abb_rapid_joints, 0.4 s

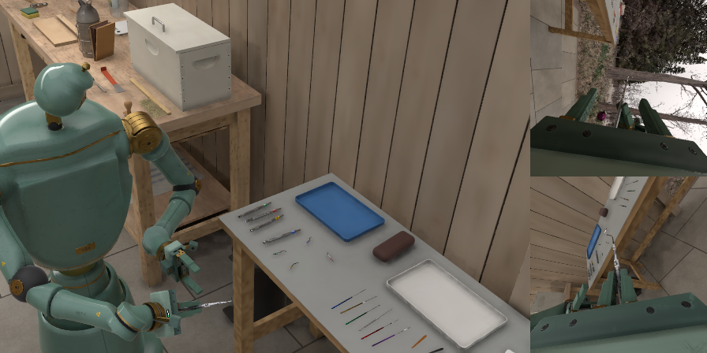R joints 62 -4 -44 50 -109 78 -44, 563 146 109, -10 91 -40, 67 -24 -71, 9. L joints -1 33 -39 126 -49 -66 7, 456 208 88, 99 12 -2, 3 -6 100, 74. Torso joints 286. Camera 1563 -346 1291, -67 47 -57, 56 83 2
T_ROB_R: MoveAbsJ [62.4,-4.4,-43.7,50.0,-109.0,77.7,-44.5], vmax, fine, tool0;
T_ROB_R: g_MoveTo 9.3;
T_ROB_L: MoveAbsJ [-1.0,32.7,-39.3,125.8,-49.4,-65.7,6.8], vmax, fine, tool0;
T_ROB_L: g_MoveTo 74.2;
Set_torso [286.1];

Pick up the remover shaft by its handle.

T_ROB_R: MoveAbsJ [68.6,2.4,-47.9,53.0,-106.8,87.9,-61.3], vmax, fine, tool0;
T_ROB_R: g_MoveTo 0.0;
